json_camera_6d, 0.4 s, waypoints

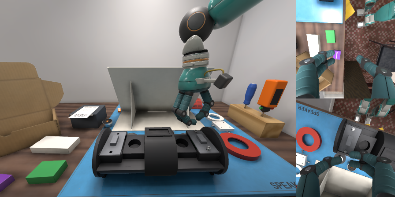R 131 65 286, 10 97 24, -92 18 -35, 15, tips 0 -17 130, 12 15 131, -12 15 131. L -297 58 138, 0 95 32, 1 32 -95, 53, tips 0 36 146, 12 -35 146, -12 -34 147. Base. Head -9 19. Camera 1084, 0 -95 -32
{"right": {"position": [0.131, 0.065, 0.286], "rotation": [0.381, 0.186, -0.906, -0.919, 0.180, -0.350], "gripper": 0.015, "thumb": [0.000, -0.017, 0.130], "index": [0.012, 0.015, 0.131], "middle": [-0.012, 0.015, 0.131]}, "left": {"position": [-0.297, 0.058, 0.138], "rotation": [1.000, -0.002, 0.008, 0.008, 0.318, -0.948], "gripper": 0.053, "thumb": [0.000, 0.036, 0.146], "index": [0.012, -0.035, 0.146], "middle": [-0.012, -0.034, 0.147]}, "base": [0.000, 0.000, 0.000], "head": [-0.164, 0.329]}

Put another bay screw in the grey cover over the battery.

{"right": {"position": [0.174, 0.036, 0.307], "rotation": [0.567, 0.179, -0.804, -0.821, 0.196, -0.536], "gripper": 0.015, "thumb": [0.000, -0.017, 0.130], "index": [0.012, 0.016, 0.131], "middle": [-0.012, 0.015, 0.131]}, "left": {"position": [-0.297, 0.058, 0.138], "rotation": [1.000, -0.002, 0.008, 0.008, 0.318, -0.948], "gripper": 0.053, "thumb": [0.000, 0.035, 0.146], "index": [0.012, -0.034, 0.146], "middle": [-0.012, -0.034, 0.147]}, "base": [0.000, 0.000, 0.000], "head": [-0.164, 0.329]}
